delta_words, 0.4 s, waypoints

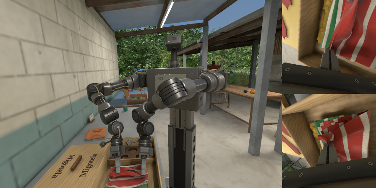R -142 503 591, 8 89 -45, 2 45 89, 3. L -14 501 567, -10 89 -45, 2 45 89, 2. Base. Camera 602, -1 19 98, 100 5 0

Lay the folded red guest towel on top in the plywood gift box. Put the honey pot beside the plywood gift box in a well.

R right 2 down 8 away 1 tipaway 0 close 3 L right 2 down 13 away 4 open 3 B500500500
